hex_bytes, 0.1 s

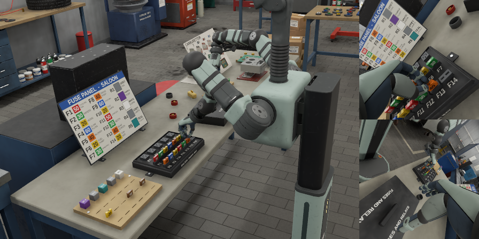R 145 724 1950, 0 100 -1, -39 0 -92, 81, tips 13 -10 103, 18 89 104, 3 90 105, -11 90 102. L -21 854 1558, -6 100 3, 87 6 -49, 5, tips 13 -30 104, 20 -47 105, 5 -48 105, -8 -37 47. Base. Camera 920, -3 44 90, 100 6 0

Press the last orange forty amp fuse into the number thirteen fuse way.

8008008008008008000008008008008008008008008008008008008006EA7EF7C3800800800D3180283D8057FD7D17FB80D7D17F8800805818800800800
